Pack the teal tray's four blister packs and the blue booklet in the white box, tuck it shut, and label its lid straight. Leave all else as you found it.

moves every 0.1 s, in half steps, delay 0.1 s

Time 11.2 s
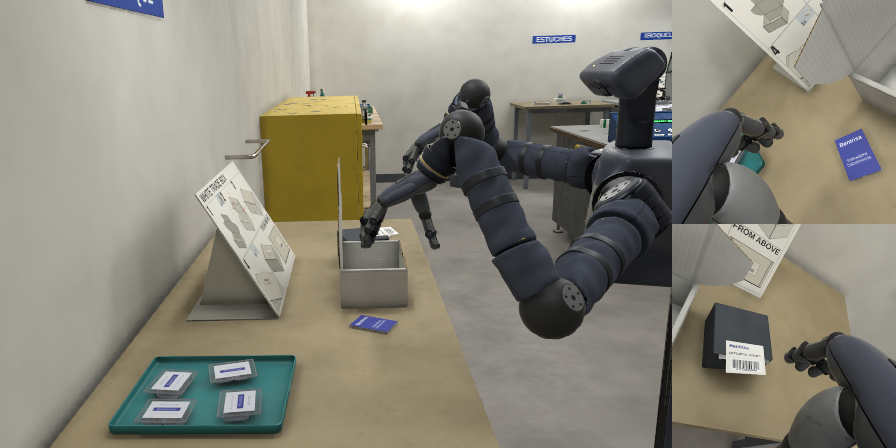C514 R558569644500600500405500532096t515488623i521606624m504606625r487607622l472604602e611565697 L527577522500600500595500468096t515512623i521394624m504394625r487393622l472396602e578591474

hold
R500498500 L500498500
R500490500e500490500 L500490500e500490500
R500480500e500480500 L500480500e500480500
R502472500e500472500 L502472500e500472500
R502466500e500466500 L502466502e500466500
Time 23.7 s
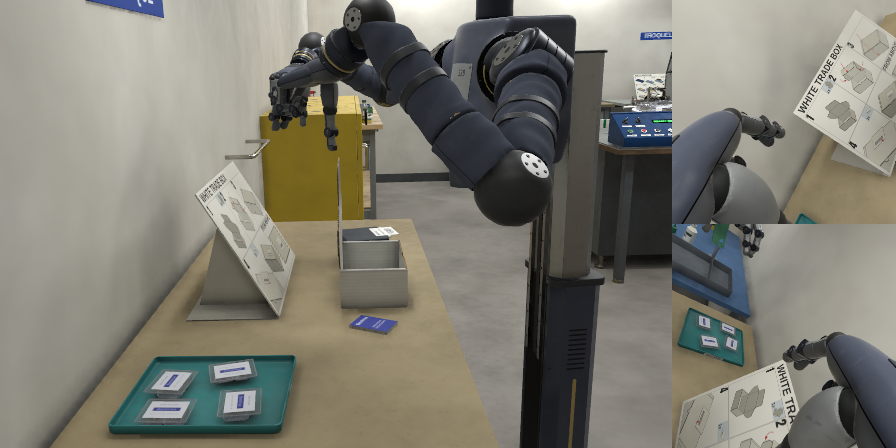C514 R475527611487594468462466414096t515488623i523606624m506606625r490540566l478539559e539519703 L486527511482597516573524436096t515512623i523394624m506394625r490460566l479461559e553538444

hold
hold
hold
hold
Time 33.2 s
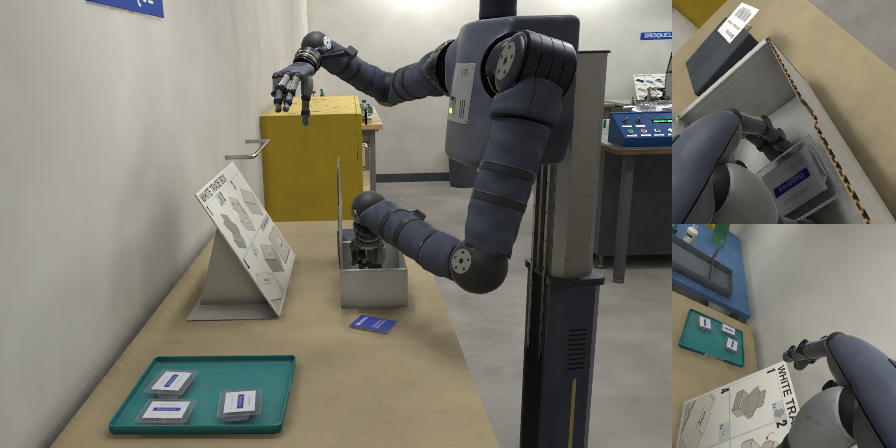C514 R477527611486594468463465414096t515488623i523606624m506606625r490540566l478539559e539519703 L519620590500600500498500400067t515495625i524412626m507414625r489458558l478458552e556582499

Lm500495500r500500503l500502504
Lr500501504l500501503
L500486500r500500503l501502503
L500464500r500500502l501501503
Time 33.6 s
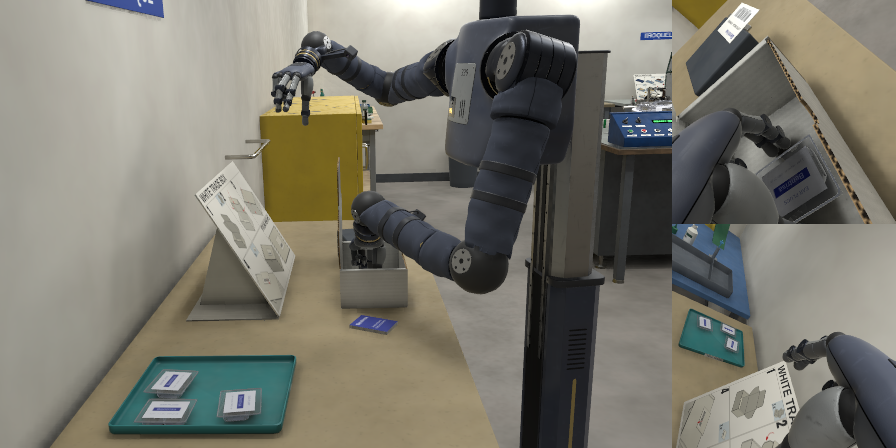C514 R477527611486594468463465414096t515488623i523606624m506606625r490540566l478539559e539519703 L519619590500600500498500400074t515498625i524409626m507409625r490459562l478460556e555582499

L504438500r500500502l501501503
L510414500r500500502e486496509
L514406489500498500500r500500502
L517412473500496500500l500500501
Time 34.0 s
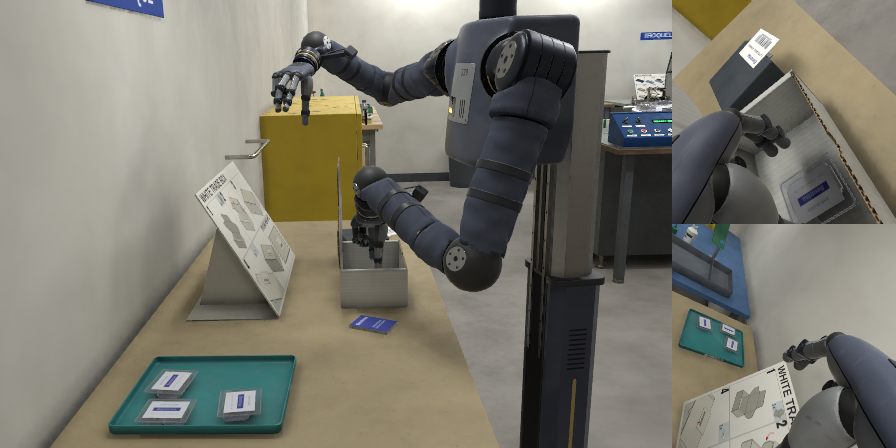C514 R477526611486594468463465414096t515488623i523606624m506606625r490540566l478539559e539519703 L521602589499600500498500400074t515498625i524409626m507409625r490459564l479461559e553581499

L513434445500494498500r500501501
L508468416500492498500
L505492398500490498500r500501501
L505500394500488500500
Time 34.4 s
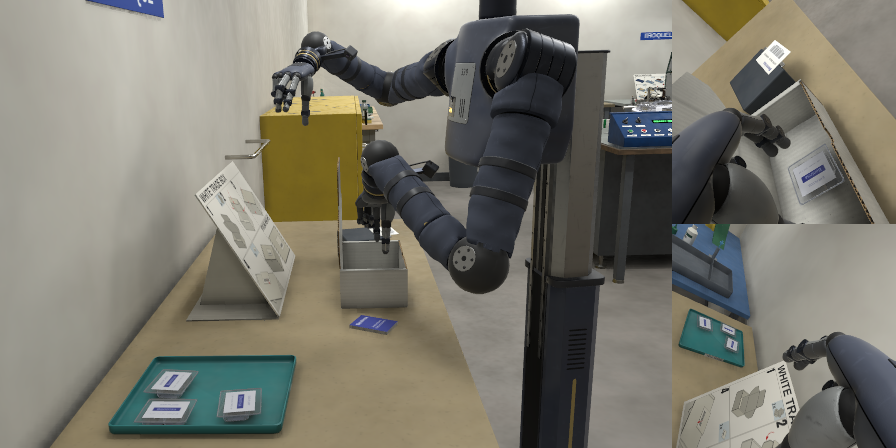C514 R477527611486594468463465414096t515488623i523606624m506606625r490540566l478539559e539519703 L523593573500600501504501400074t515498625i524409626m507409625r490460566l478461560e556578485

L501502394498486500500e556472409
L495502396498484500500e556466413
L483502397498482498500e554458415
L473504399500480498500
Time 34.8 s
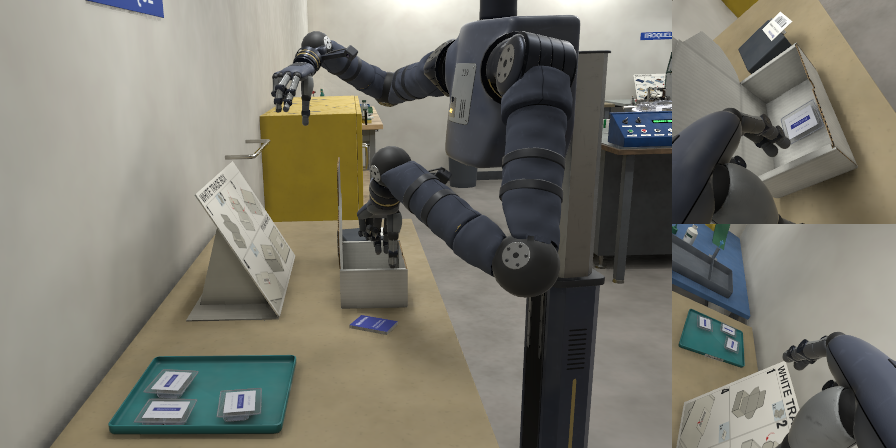C514 R477526611486594468463465414096t515488623i523606624m506606625r490540566l478539559e539519703 L522593549500600500517500401074t515498625i524409626m507409625r490460566l478461560e569570466

L463508402500476500500
L453510404498474500500
L446508410498474500500
L440510415500472500500
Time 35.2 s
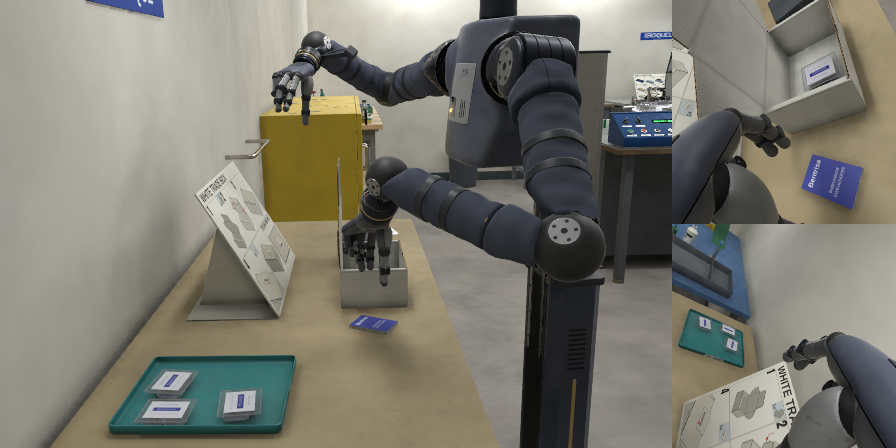C514 R477526610486594468463465414096t515488623i523606624m506606625r490540566l478539559e539519703 L512595528500600500535500406074t515498625i524409626m507409625r490460566l478461560e576560453

L436512417500470500500
L434512419500470500500e504490492
L432512421498468500500
L428512423498468500500
